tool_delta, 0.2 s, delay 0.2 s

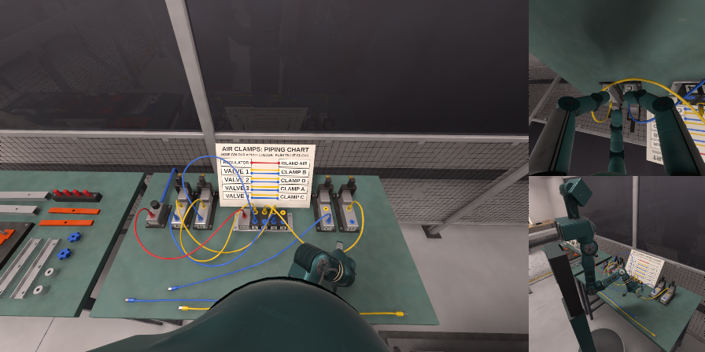R 239 707 228, 33 80 50, -73 -12 68, 26, tips 0 -21 153, 18 11 152, -19 11 153. Base. Head 13 51. Camera 869, 0 78 63, 100 0 0

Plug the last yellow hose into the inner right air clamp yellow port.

R508395544542510453501i500500500m500500500 E500500
